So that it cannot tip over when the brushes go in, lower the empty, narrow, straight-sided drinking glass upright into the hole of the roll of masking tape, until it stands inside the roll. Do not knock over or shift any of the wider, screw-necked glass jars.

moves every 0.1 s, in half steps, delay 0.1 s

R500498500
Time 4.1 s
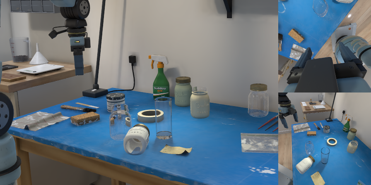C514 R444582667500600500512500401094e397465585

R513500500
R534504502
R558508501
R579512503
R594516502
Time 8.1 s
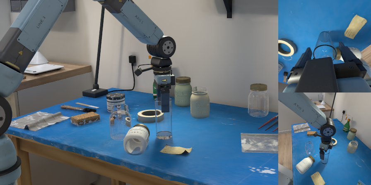C514 R519621669500600500512500401094e448493619

hold
hold
R499496498500500500460
R499496498500500500460
R498498501500500500460
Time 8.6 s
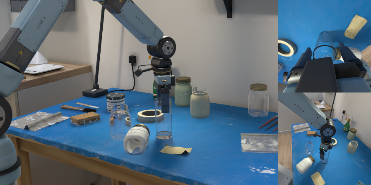C514 R519620669500600500512500401089e448493619

R498498501500500500460
R498498501500500500460
R499496498500500500460e494500507
R500496500500500500460e494500507
R498496501500500500490
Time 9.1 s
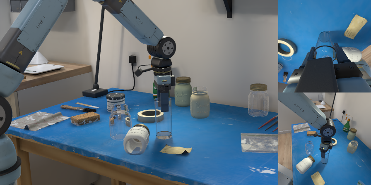C514 R519621669500600500512500401063e447493620

R499488498500500500490
R499474498500500500490
R500458500
R500442500
R500442500
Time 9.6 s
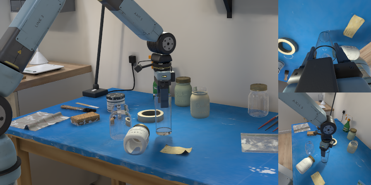C514 R519614669499600500512500401063e445490618

R499454498
R500474500
R500484500
hold
hold
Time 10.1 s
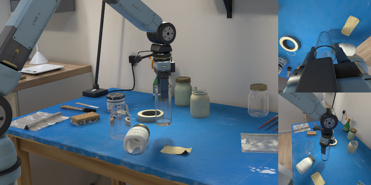C514 R519608669500600500512500401063e443488616

R494492520
R489488543
R482486570
R482484588
R478486603
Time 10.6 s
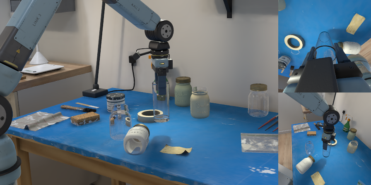C514 R517606682499600500512500401063e442491622

R477490610
R476492613
R477496615
R477498615
R475500611
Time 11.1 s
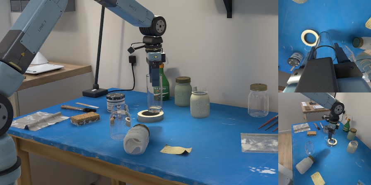C514 R511605711499600500512500401063e442502637

R478510594
R484520574
R491526546
R495522522
R498510505
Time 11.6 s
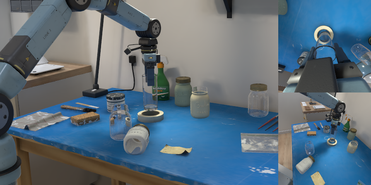C514 R508611728499600500512500401063e443512647

R498500501
hold
hold
R500498500
R500502500
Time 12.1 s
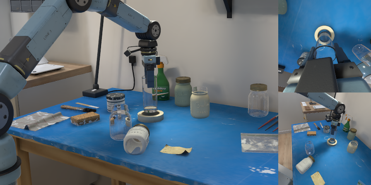C514 R508612728500600500512500401063e443512648

R499506498
R497506499
R497506499
R497508499
R497508499
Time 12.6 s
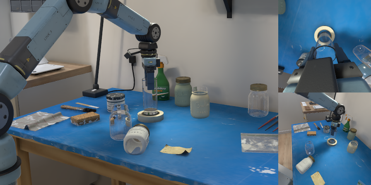C514 R508614728500600500512500401063e444513648

R498508501
R498506501
R500506500
R497506499
R497506499
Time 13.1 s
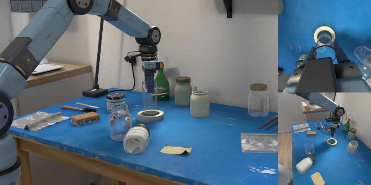C514 R508618728500600500512500401063e444514649

R497506499
R499508498
R498508501
R498502501
R498498501
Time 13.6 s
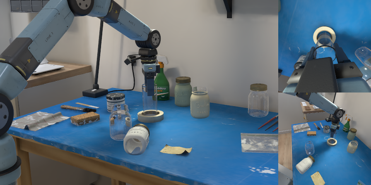C514 R507621728500600500512500401063e444515650

hold
hold
R500498500500500500531
hold
hold
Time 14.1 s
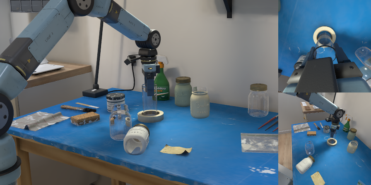C514 R507621728499600500512500401067e445515650

hold
hold
hold
hold
hold
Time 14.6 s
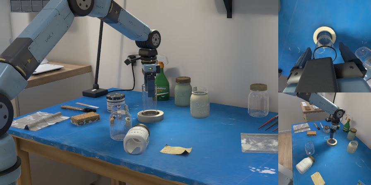C514 R507621728499600500512500401094e445515650

R497490499
R499468498
R499440498
R500414500
R498400501
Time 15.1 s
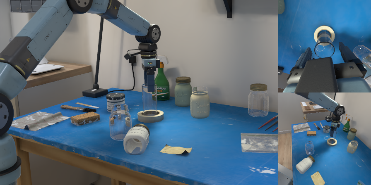C514 R507610728499600500512500401094e443511647

R498402501
R497414499
R500436500
R500456500
R500480500
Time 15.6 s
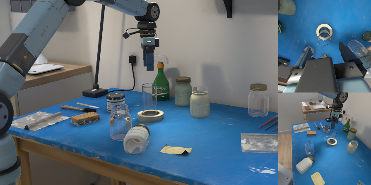C514 R507591728499600500512500401094e441506644

hold
hold
hold
hold
hold
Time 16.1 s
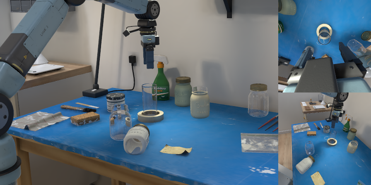C514 R507591728499600500512500401094e441506644

hold
hold
hold
hold
hold
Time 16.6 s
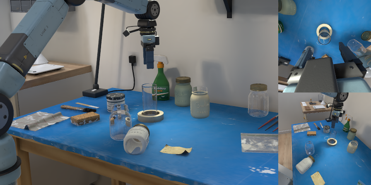C514 R507591728499600500512500401094e441506644

hold
hold
hold
hold
hold
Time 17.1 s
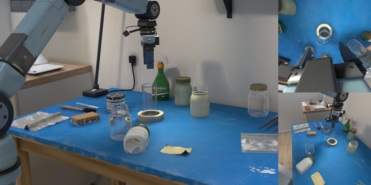C514 R507591728499600500512500401094e441506644

hold
hold
hold
hold
hold
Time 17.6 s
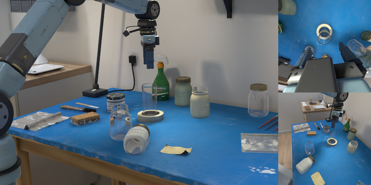C514 R507591728499600500512500401094e441506644

done
